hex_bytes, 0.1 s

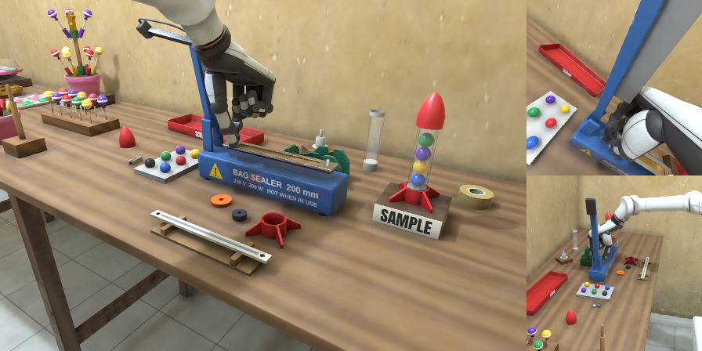R -58 241 717, 0 100 0, 54 0 84, 4, tips 9 46 176, 32 80 178, 8 63 100, -14 57 89, -30 58 80. Base. Camera 344, 0 42 91, 100 0 0

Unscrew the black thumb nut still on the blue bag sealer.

800800800800800800FFF800800800800800800800800800800800800800800800800800800
